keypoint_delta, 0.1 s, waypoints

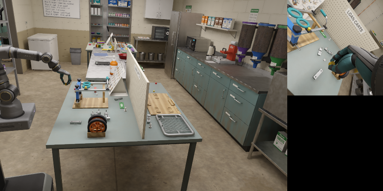R -520 530 1404, 1 100 0, 95 -1 31, 8, tips 13 27 104, 18 49 106, 3 48 105. Base. Camera 831, 3 38 92, 100 -8 0

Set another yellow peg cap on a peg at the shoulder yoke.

R500500499508500502493500497t501511497i499493497m500497498 B530607468
